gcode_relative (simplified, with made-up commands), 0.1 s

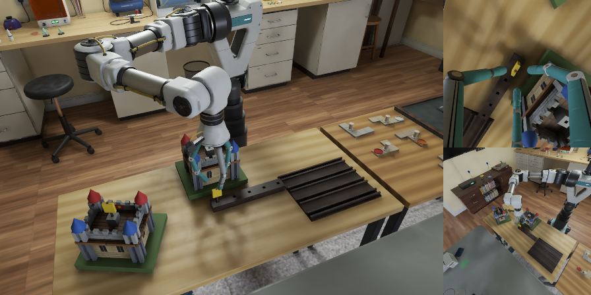R 512 -372 109, 0 0 -100, -99 16 0, 43, tips 0 -28 200, 24 14 199, -25 14 200. Base. Camera 1082 -665 720, -69 38 -61, 51 86 -4

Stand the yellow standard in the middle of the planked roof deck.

G4 P0
